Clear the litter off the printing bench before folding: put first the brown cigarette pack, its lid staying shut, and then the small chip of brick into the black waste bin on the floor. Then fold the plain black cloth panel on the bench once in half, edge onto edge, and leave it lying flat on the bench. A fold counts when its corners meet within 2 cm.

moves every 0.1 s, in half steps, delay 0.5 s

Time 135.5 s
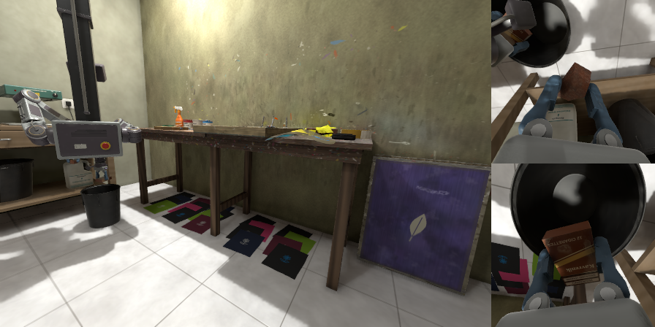C511 R234613587500600499401500513053e259512614 L202571568500600500418499443031e182472533

R507644505497506512500
R508644506500506511500
R508644506500504511500
R507636505500504511500
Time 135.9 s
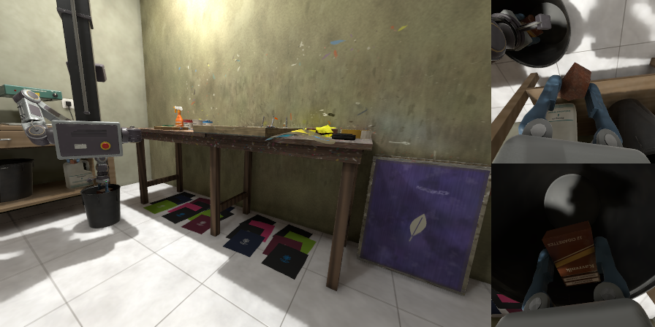C511 R234634587495600498402496521053e258527613 L202571568500600500418499443031e182472533

R507622505498504510500
R507594505499502508500
R505566504500502506513
R503538503500500504500
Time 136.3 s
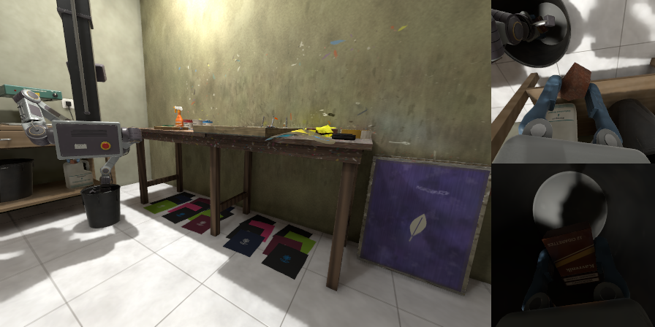C511 R234660587489599496404490525053e263553607 L203571568500600500418500443031e182472533

hold
hold
L499500502
hold
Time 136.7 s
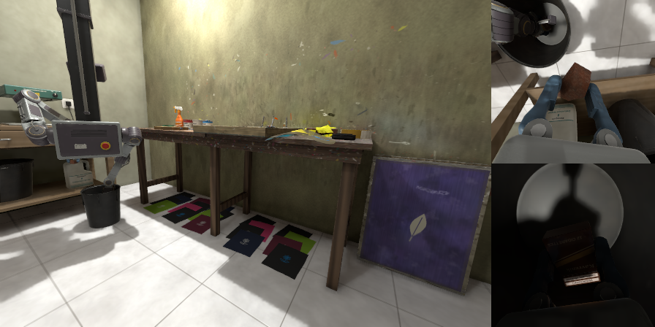C511 R235676587485599495405487527053e268566597 L203571568500600500418499443031e182472533

hold
hold
R499488502
R499470502501498498500
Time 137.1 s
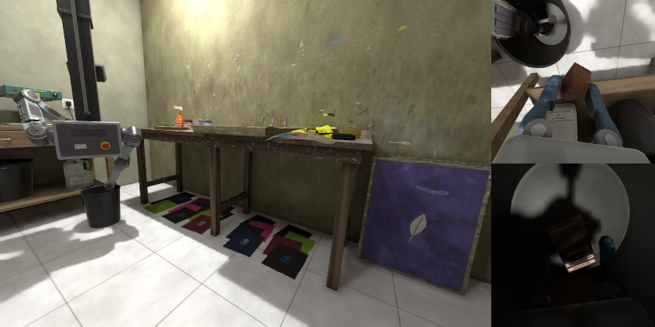C511 R235680588483598495405485527066e271571591 L202571568500600500418500443031e182472533

R497440501502498496500
R498412499503496493500
R496386498502496490500
R497370497502494490500
R497362497502494490500
R499358497503494488500
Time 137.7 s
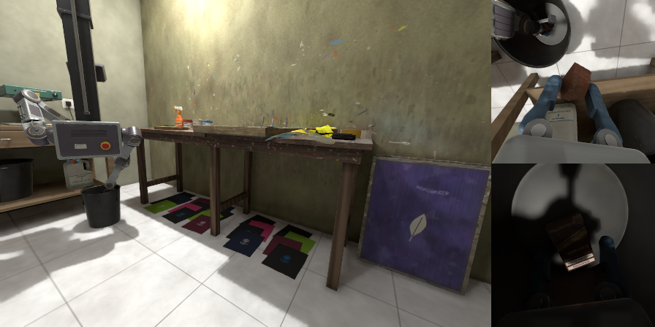C511 R235677587484599496405485526066e269567597 L203571568500600500418500443031e182472533

R499358497503494488500
R499358497503494488500
R497360497503494488500
R498360499503492488500
